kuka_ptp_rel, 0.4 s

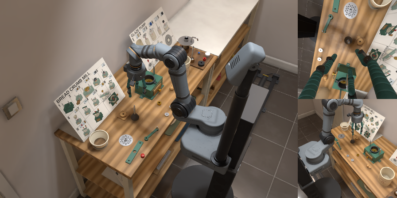R joints -15 18 7 108 -22 75 4, 510 17 186, 1 -1 -100, 48 88 -1, 73. Torso joints 713. Base. Camera -157 994 1423, 35 -58 -74, -86 -52 0

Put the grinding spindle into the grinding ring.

PTP_REL {A1 -4.79, A2 -0.39, A3 0.48, A4 4.39, A5 1.90, A6 -5.73, A7 6.69}
GRIP(33.9)
